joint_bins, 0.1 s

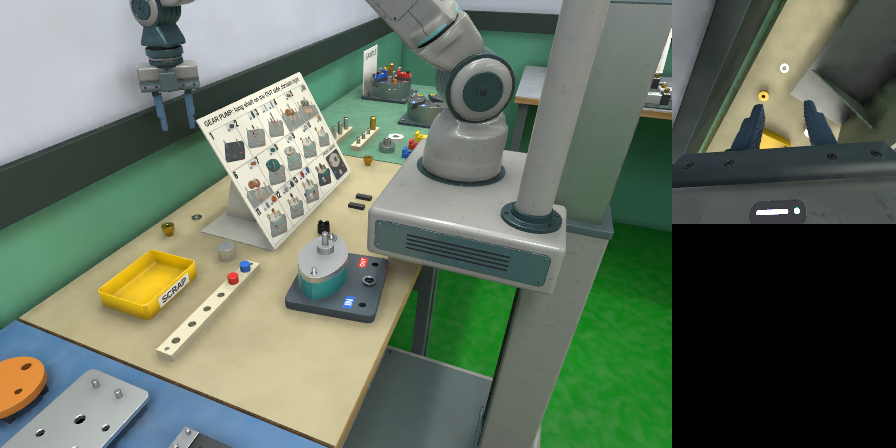R joints -25 41 -21 84 16 58 52, 631 117 232, 0 0 -100, -78 -62 0, 44. Torso joints 614. Base. Camera -44 831 550, 34 -78 -52, -92 -40 0

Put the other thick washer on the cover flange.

130 137 131 130 131 117 126 101 128 128 128 128
